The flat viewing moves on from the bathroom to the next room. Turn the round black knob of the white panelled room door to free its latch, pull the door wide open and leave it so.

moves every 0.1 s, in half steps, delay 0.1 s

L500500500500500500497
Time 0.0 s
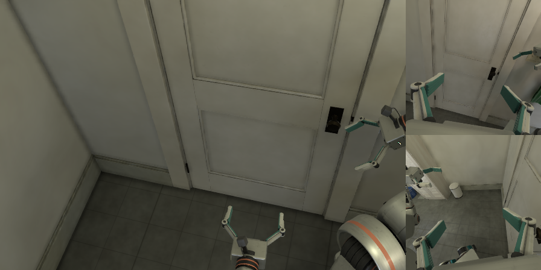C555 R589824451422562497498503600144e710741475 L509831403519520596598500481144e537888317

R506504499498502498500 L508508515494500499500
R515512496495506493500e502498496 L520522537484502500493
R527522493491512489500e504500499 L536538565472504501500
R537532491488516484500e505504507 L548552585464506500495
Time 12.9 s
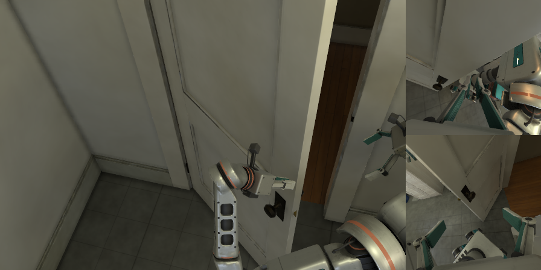C555 R602835447434575500518516597144e711743478 L536808414565570530568464436000e492830345

L577432479526466519500
L573448497526466521500
L569458515526466521500
L565468528523466523500
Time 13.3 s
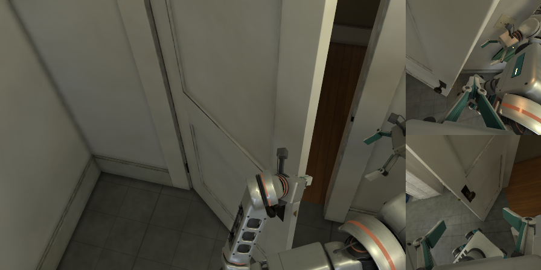C555 R602835447434575500518516597144e711743478 L549797411548571552583482447000e491824349

L562474536521466523500e494430562
L555480541519466527500e497416572
L549486546517466528500
L538490551514466530500
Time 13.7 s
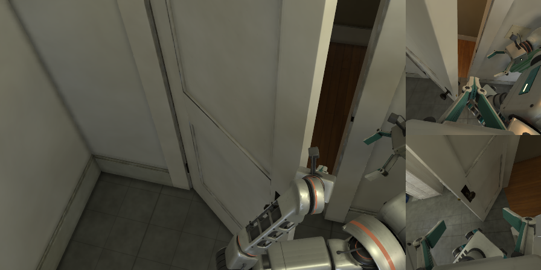C555 R602835447434575500518516597144e711743478 L559793417525569567593501464000e491811360

L528494554510466531500
L517494555506466533500
L509496558504466533500
L499498558500466534500
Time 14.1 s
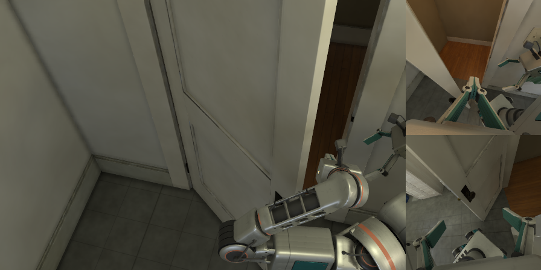C555 R602835447434575500518516597144e711742478 L564792427494568573596523486000e496791370

L491500559498466534500
L481500558494466535500
L475500557494466535500e560402507
L467500556492466535500e565402494
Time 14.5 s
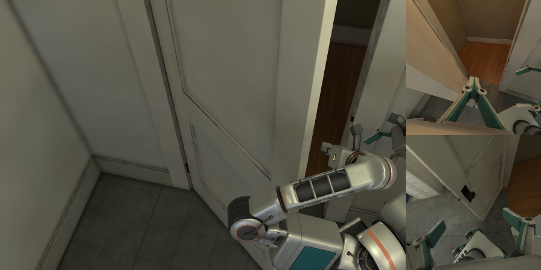C555 R602835447434575500518516597144e711743478 L562792436470566569592540502000e505774375

L461498556490468535500e567408492
L453496553488468535500e571414497
L447496552486470534500e572422505
L443496549486470534500e571432515
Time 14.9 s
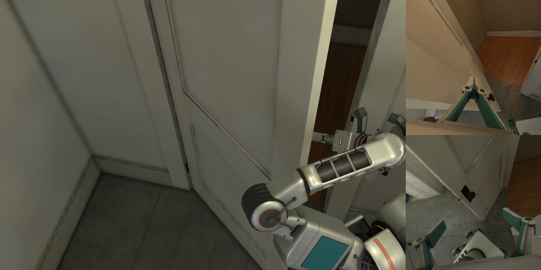C555 R602835447434575500518516597144e711743478 L556792445445561557580558516000e516759374

L442496545484470534500e570440523
L451496536486474529500e557456525
L469498522492484519500
hold
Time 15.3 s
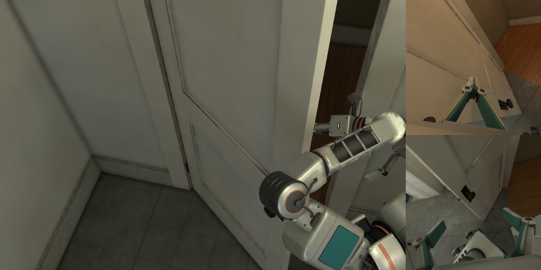C555 R602835447434575500518516597144e711743478 L547791452426553541564573523000e527750378

L496500501
hold
hold
hold
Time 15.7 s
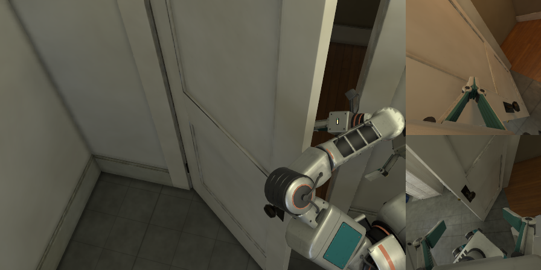C555 R602835447434575500518516597144e711743478 L546791453424551539562575523000e527750378

hold
L477498507495490509500e526480499
L456494515489480521500e550466504
L442492513487474525500
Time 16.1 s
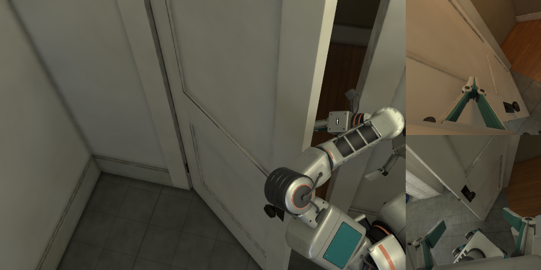C555 R602835447434575500518516597144e711743478 L544791453422550537560576524000e530748378

L443490505487474523500
L447492491490478515500
L448494479493480509500
L446496467493478505500
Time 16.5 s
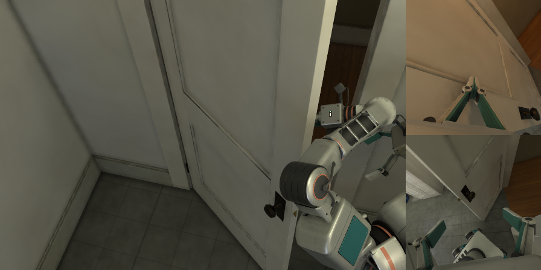C555 R602835447434575500518516597144e711743478 L535789454412542522547585525000e537744379

L435498452494474501500
L422500434495468495500
L409502422495464489500
L395502417496460483500
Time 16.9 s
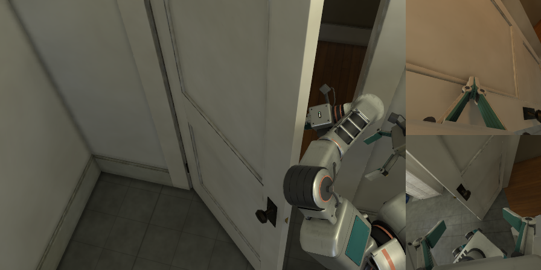C555 R602835447434575500518516597144e711743478 L521789446410543504542586530000e536743373

L388502416497458479500e462516445
L383502419499458478500
L380500425501458478500
L380500429503460478500
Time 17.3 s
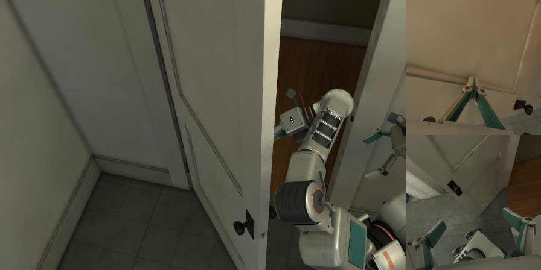C555 R602835447434575500518516597144e711743478 L504789435416552486544582537000e529747364

L379500433503464478500
L377500436505472478500e454536462
L375500438506482481500e449546459
L374500442508490483500
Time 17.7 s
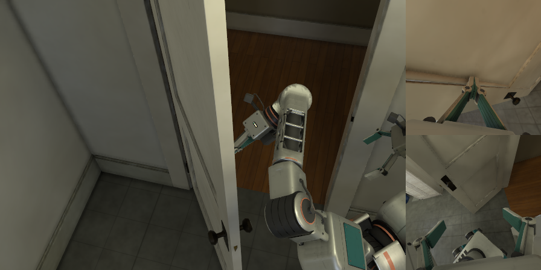C555 R602835448434575500518516597144e711743478 L482789427426562473546575546000e522752359

L374502444508496487500
L377502451503500488500
L383502455499502490500
L386502460495504493500e465540494
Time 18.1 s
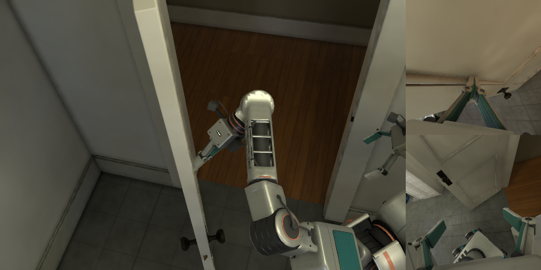C555 R602835448434575500518516597144e711743478 L461788421431568476553570548000e515760353

L388504464493504495500e462544501
L391504466492504499500e461546507
L395504469494504501500e466540512
L400504474493502505500
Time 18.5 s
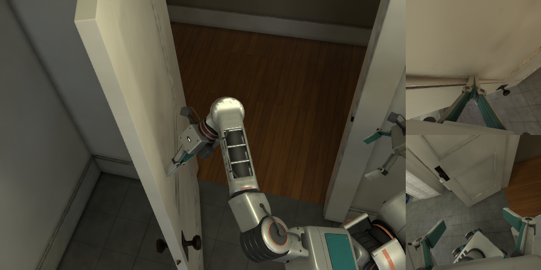C555 R602835448434575500518516597144e711743478 L443788418431569478557570543000e509767354

L404504476495502505500
L410504479495502505500
L414502479495502505500
L420502482495502507500
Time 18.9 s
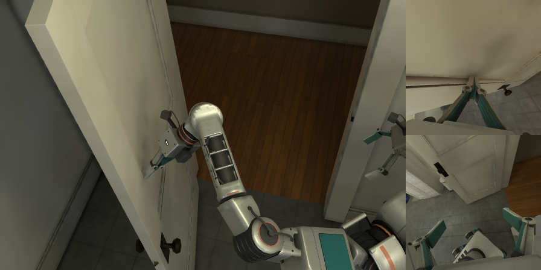C555 R602835448433575500518516597144e711743478 L428789417428567480557573539000e505771356

L425502485497502508500
L429500485497502506500
L435500486499502506500
L439500486
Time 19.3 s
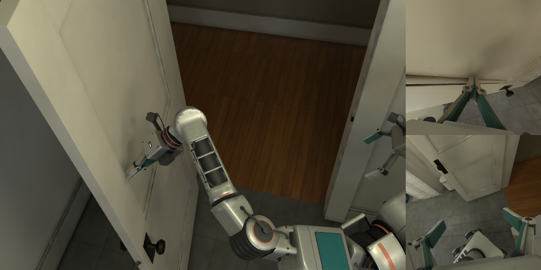C555 R602835447434575500518516597144e711743478 L416789418425564482556575535000e503774359

L445500487499500506500
L451500488498500504500
L455502492498502504500
L463504504
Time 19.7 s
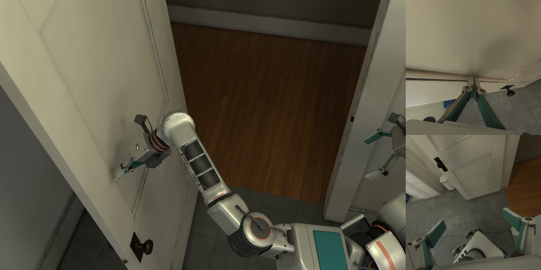C555 R602835447433575501518516597144e711743478 L407789416424563483555576534000e502776363

L471502508500504504500
hold
hold
hold
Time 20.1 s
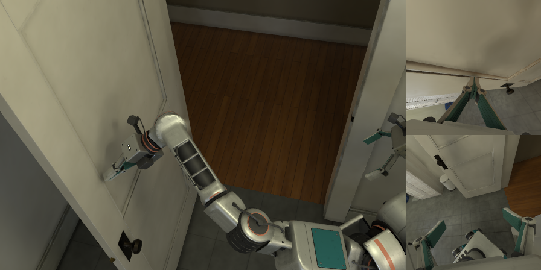C555 R602835447434575500518516597144e711743478 L403789417423561484554577533000e502777365

hold
hold
hold
hold
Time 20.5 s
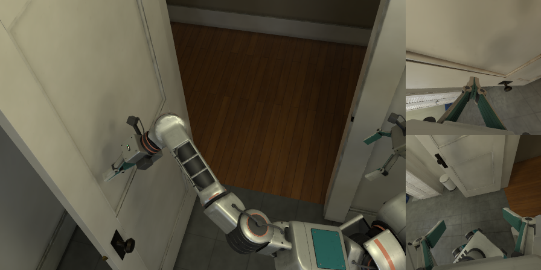C555 R602835447434575500518516597144e711743478 L402789417423561484554577533000e502777364

L504500499500500500510
L527494495499500496507
L558490491499500494540
L587488485499502490540
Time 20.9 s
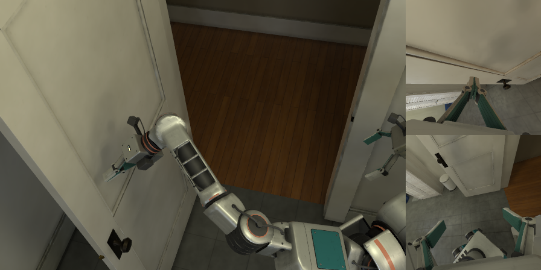C555 R602835447434575500518516597144e711743478 L406788416423562484555577532004e502776362

L603492479498502488540
L610498473498500488540e512490437
L608504471496500485540e507500442
L600510472498500488540e504506448
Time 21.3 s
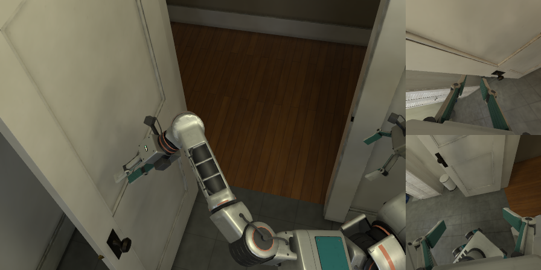C555 R602835447434575500518516597144e711743478 L421787413426566484559574531044e504775351

L586510474498500488540e505502458
L557508483497500492540
L529504492499498494540
L508504497499498496540
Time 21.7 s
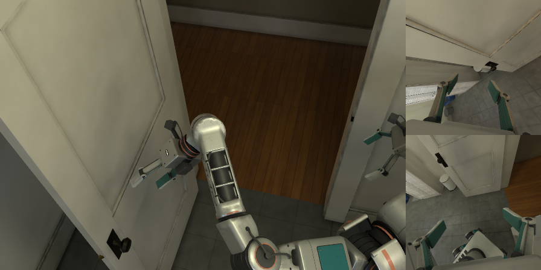C555 R602835447434575500518516597144e711743478 L435789409430569484563571529084e505775345

L500502500500498498540
L500500500500500500540
L500500500500500500520
hold
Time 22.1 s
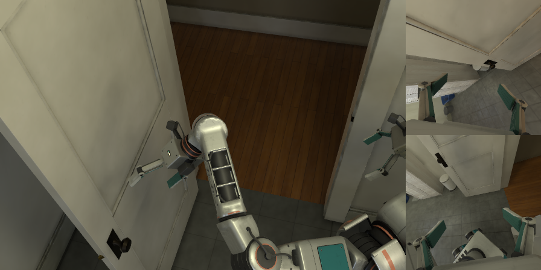C555 R602835447434575500518516597144e711743478 L435789409430570483564571530143e505775345

hold
hold
hold
hold
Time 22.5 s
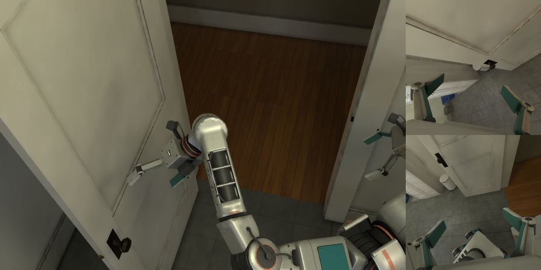C555 R602835447434575500518516597144e711743478 L435789409430570483564571530144e505775346

hold
hold
hold
hold
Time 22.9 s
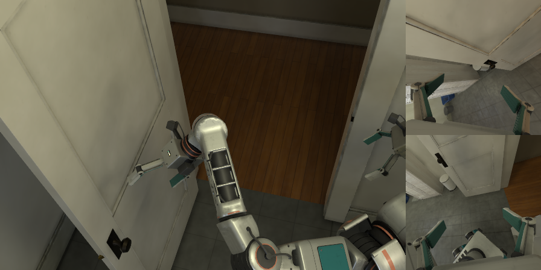C555 R602835447434575500518516597144e711743478 L435789409430570483564571530144e505775346

hold
hold
hold
hold
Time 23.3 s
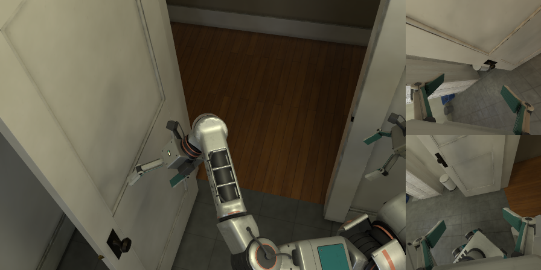C555 R602835447434575500518516597144e711743478 L435789409430570483564571530144e505775346

done
